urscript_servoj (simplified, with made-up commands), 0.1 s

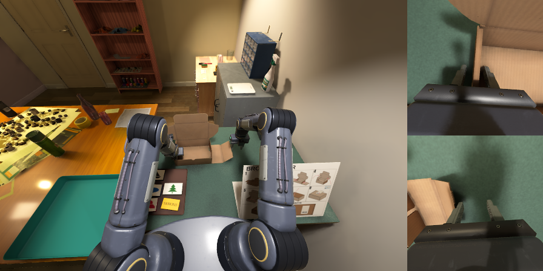R joints 3 59 -15 72 -9 47 -3, 578 -286 40, 0 1 -100, -3 -100 -1, 55. L joints -26 66 -28 95 -4 -1 17, 586 116 21, 47 -1 -88, -2 -100 0, 40. Torso joints 518. Base. Head -6 48. Camera 51 -9 781, 66 -7 -74, -10 -99 0
right: servoj([0.0463, 1.0291, -0.2612, 1.2560, -0.1499, 0.8146, -0.0493])
right: rq_move(128)
left: servoj([-0.4592, 1.1480, -0.4924, 1.6646, -0.0706, -0.0254, 0.2939])
left: rq_move(161)
set_torso([0.518])
set_base([0.000, 0.000, 0.0000])
set_head([-0.1045, 0.8366])

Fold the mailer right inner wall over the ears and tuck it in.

right: servoj([0.1639, 0.9866, -0.1129, 1.2747, -0.0439, 0.8180, -0.1662])
left: servoj([-0.4639, 1.1680, -0.5020, 1.6689, -0.0642, -0.0585, 0.2994])
set_base([0.000, 0.000, -0.0001])
set_head([-0.1015, 0.8366])
